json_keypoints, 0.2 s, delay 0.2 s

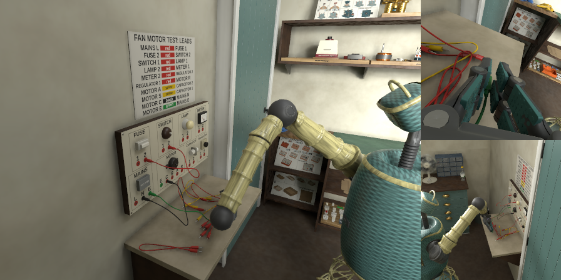R 673 -33 842, -7 -92 -38, -100 8 0, 10. Base. Camera 617 921 1500, 15 -93 -34, -99 -17 2
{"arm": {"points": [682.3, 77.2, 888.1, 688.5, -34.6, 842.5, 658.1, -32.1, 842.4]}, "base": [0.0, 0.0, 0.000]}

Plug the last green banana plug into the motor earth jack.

{"arm": {"points": [651.5, 103.6, 987.8, 704.0, 11.0, 931.5, 686.5, 1.7, 934.1]}}
